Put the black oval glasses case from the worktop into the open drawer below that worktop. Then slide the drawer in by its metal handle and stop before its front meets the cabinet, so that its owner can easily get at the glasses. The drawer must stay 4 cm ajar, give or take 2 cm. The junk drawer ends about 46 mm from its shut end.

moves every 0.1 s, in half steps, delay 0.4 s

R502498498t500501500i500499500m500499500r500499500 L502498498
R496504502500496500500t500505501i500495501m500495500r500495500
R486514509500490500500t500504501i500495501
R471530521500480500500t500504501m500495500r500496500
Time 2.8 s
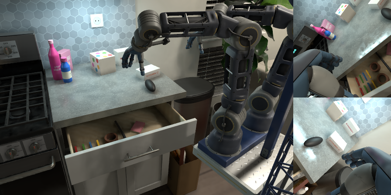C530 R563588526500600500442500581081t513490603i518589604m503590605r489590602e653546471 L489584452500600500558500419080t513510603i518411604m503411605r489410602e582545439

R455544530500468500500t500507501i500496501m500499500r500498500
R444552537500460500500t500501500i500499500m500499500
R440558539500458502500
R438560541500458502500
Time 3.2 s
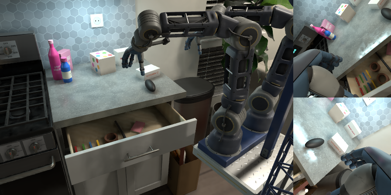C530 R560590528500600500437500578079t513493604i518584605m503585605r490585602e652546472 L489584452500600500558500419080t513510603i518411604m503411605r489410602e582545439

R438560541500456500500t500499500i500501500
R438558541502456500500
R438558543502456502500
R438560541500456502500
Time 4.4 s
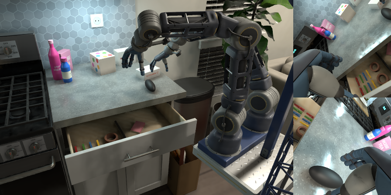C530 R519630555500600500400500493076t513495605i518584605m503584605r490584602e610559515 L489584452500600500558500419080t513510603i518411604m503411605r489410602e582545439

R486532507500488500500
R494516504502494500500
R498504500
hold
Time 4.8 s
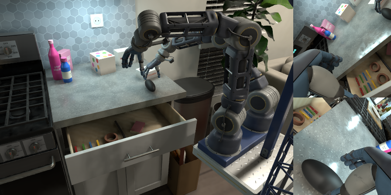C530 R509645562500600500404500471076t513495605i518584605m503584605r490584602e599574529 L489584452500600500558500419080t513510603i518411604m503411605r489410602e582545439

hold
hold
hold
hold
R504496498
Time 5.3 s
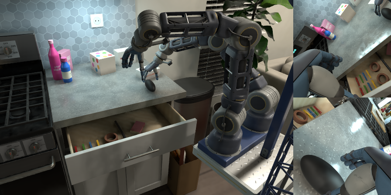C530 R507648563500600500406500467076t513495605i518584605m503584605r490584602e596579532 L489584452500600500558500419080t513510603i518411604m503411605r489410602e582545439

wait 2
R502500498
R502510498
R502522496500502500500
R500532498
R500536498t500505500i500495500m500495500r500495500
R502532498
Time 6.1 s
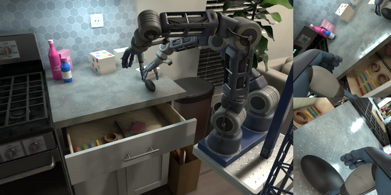C530 R507648563500600500406500467076t513495605i518584605m503584605r490584602e597578532 L489584452500600500558500419080t513510603i518411604m503411605r489410602e582545439

R502522498
R502510498t500504500
Rt499500500i500501500
Ri500500499m500499500
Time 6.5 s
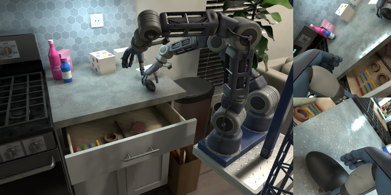C530 R507655562500600500405500468074t513496605i518582606m503583605r490583602e596580534 L489584452500600500558500419080t513510603i518411604m503411605r489410602e582545439

Rt500504500i500496500m500495500r500495500
Rt500504500
Ri500494500m500495500r500495500
Rt500504500i500495500m500495500r500495500
Rt500504500i500495500m500495500r500495500
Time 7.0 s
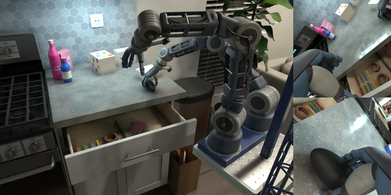C530 R507658562500600500405500468066t512500605i518579605m503579605r490579602e595581535 L489584452500600500558500419080t513510603i518411604m503411605r489410602e582545439

Ri500495500m500495500r500495500
Rt500504500i500495500m500495500r500495500
Rt500499500i500501500m500495500r500495500
Ri500499500m500499500r500495500
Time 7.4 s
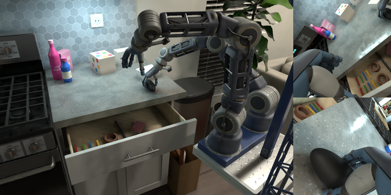C530 R507658562500600500405500468056t512505605i518573605m503573605r490573602e595581535 L489584452500600500558500419080t513510603i518411604m503411605r489410602e582545439

Rt500508500i500496500m500499500
Rt501518498i500491499m500498499r500499500
Rt501523498i500489499m500495499r500497499
Rt501521498r500496499
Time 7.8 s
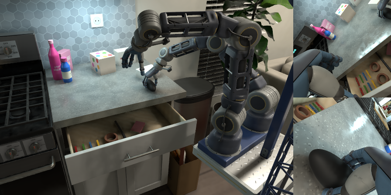C530 R507658562500600500405500468050t513506605i518569605m503568605r490568602e595581535 L489584452500600500558500419080t513510603i518411604m503411605r489410602e582545439

Rt500520497i500487498m500492498
hold
Rm500492499
Rt500521497m500493499
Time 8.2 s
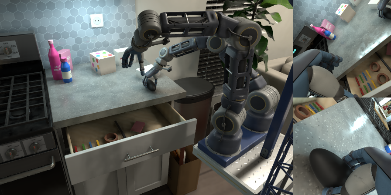C530 R507658562500600500405500468047t513509605i518568605m503568605r489567602e595581535 L489584452500600500558500419080t513510603i518411604m503411605r489410602e582545439

R502496500
R502482500
R504464496
R509444478502506502500
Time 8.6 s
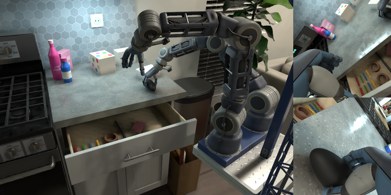C530 R507658562500600500405500468045t513509605i518567605m503566605r489566602e595581535 L489584452500600500558500419080t513510603i518411604m503411605r489410602e582545439

R518438457502510502500
R529456435504516502500
R536484420506520502500
R538504412506522502500
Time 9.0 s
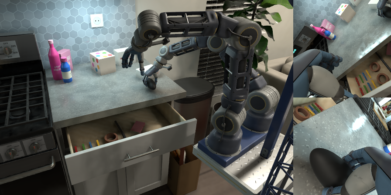C530 R507655562500600500405500468046t513508605i518567605m503566605r489566602e596580534 L489584452500600500558500419080t513510603i518411604m503411605r489410602e582545439

R538516412506524500500
R538524416506522500500
R536526418504522500500
R531528429504520500500
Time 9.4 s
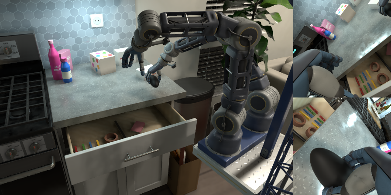C530 R513646549499600503402499479046t513508605i518567605m503566605r489566602e604566522 L489584452500600500558500419080t513510603i518411604m503411605r489410602e582545439

R527526443504516500500t499521497i499488499
R520522461502510500500
R511514474500506500500
R507506488500504500500
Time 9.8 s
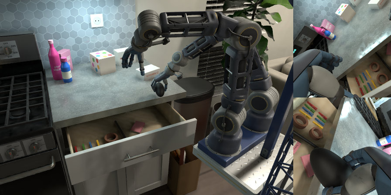C530 R521651531499600508400499497046t513508605i518567605m503566605r489566602e609557509 L489584452500600500558500419080t513510603i518411604m503411605r489410602e582545439

hold
R502498498
hold
hold
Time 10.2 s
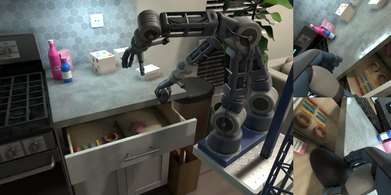C530 R525657522499600509400499506046t513508605i517567605m503566605r489566602e609555503 L489584452500600500558500419080t513510603i518411604m503411605r489410602e582545439

hold
R507512486500504500500
R511530474500510500500
R511556472500514502500
R509580476498518502500
R505596488496518500500
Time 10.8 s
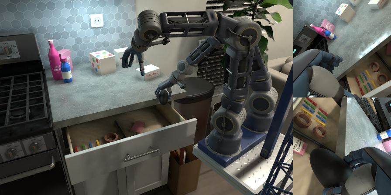C530 R525657521499600510400499506046t513508605i517567605m503566605r489566602e609555502 L489584452500600500558500419080t513510603i518411604m503411605r489410602e582545439

R498602502496516500500t498522497m501494499r501496500e437564565
R491604516494516502500
R489602526492514502500
R485598531492512502500
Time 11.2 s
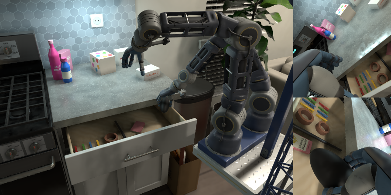C530 R527669516500600509401498517046t513508605i517567605m503566605r489566602e603559505 L489584452500600500558500419080t513510603i518411604m503411605r489410602e582545439

R484592535492512502500
R487582531494508500500
R491570522496504500500t501522497
R495552512
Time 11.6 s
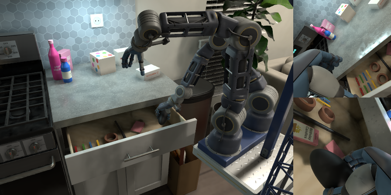C530 R525693519501600504404499529046t511508605i517567605m504567605r490567602e589575520 L489584452500600500558500419080t513510603i518411604m503411605r489410602e582545439

R500532504
R502514498
hold
hold
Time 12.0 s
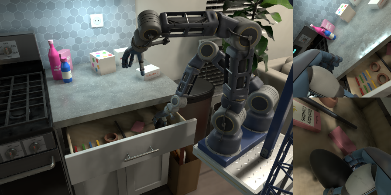C530 R522712526501600499406501535046t511508605i517567605m504567605r490567602e582592531 L489584452500600500558500419080t513510603i518411604m503411605r489410602e582545439

Rt501511499i500494499m500497499r500498500
Rt500499500i500499500m500499500r500499500
Rt500498500i500502500m500502500r500502500
Rt500496500i500504500m500505500r500505500
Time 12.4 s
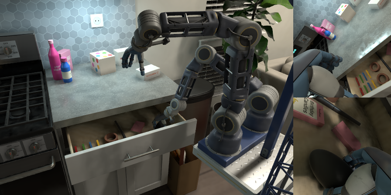C530 R521716526500600499406501535046t511508605i517567605m504566605r490566602e581597533 L489584452500600500558500419080t513510603i518411604m503411605r489410602e582545439

Rt500496500i500505500
Rm500504500r500504500
Rt500501500i500503500m500503500r500504500
Rt501502500
R500490500t501498500i500505500m500505500r500506500
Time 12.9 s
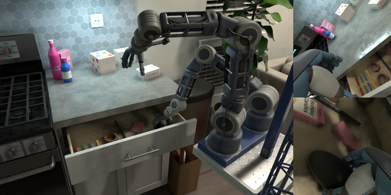C530 R522716526500600499406501535050t512506605i517568605m504568605r490568602e581597533 L489584452500600500558500419080t513510603i518411604m503411605r489410602e582545439

R500476500500502500500r500504500
R502460496500500500500e514468491
R502444490500494500500t500499500
R499432474500484498500t500512500i500488500m500488500r500489500
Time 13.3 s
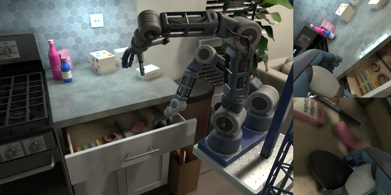C530 R522716526500600499406501535056t512504605i518573605m504573605r490574602e581597533 L489584452500600500558500419080t513510603i518411604m503411605r489410602e582545439

R494424452500468496500t500512500i500488500
R491426438500454494500t500511500i500489500m500488500r500489500
R487432433500448492500t500510500i500490500m500493500r500489500
R485440435500444490500t500508500i500495500m500495500r500495500
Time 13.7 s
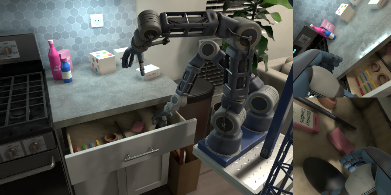C530 R521706525501600499405501532062t512502605i518577605m504576605r490577602e584590530 L489584452500600500558500419080t513510603i518411604m503411605r489410602e582545439

R483444439500444490500t500503500i500495500m500495500r500494500
R481448439502444490500t500503500
R481452437502444492500t500504499i500496499
R481454439502446492500t500501500i500499500
